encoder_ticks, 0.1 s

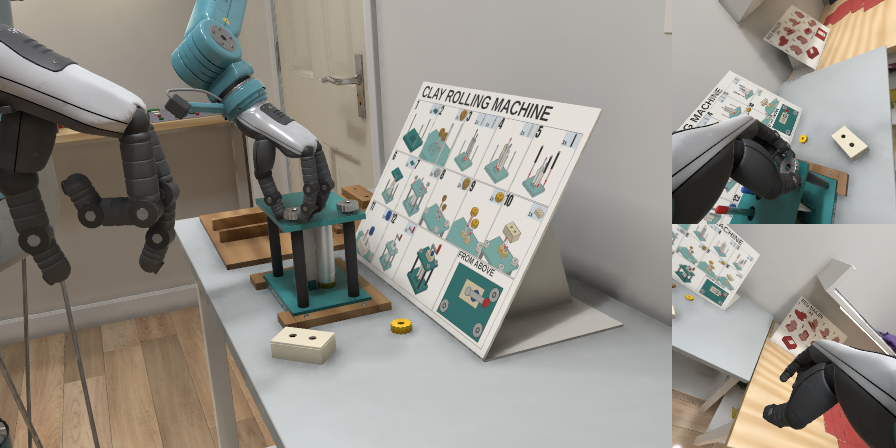R joints 37 67 -29 124 60 -73 30, 448 -303 263, 0 0 -100, 97 26 0, 24, tips 15 19 125, 15 74 125, 6 43 74. L joints 95 48 -122 126 30 -61 94, 430 180 149, 0 0 -100, -99 13 0, 19, tips 16 -30 124, 24 -63 126, 6 -63 125. Torso joints 382. Base. Camera 668 -664 393, -20 93 -29, 98 19 -8
2473,2813,1721,3463,2726,1216,2388,24,15,19,125,15,74,125,6,43,74,3131,2598,664,3479,2388,1356,3112,19,16,-30,124,24,-63,126,6,-63,125,382,0,0,2048

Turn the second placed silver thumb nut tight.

2473,2814,1721,3463,2726,1216,2388,25,15,19,125,15,74,125,6,44,74,3204,2643,587,3431,2469,1628,2797,4,18,-57,114,21,-47,121,5,-51,120,382,0,0,2048
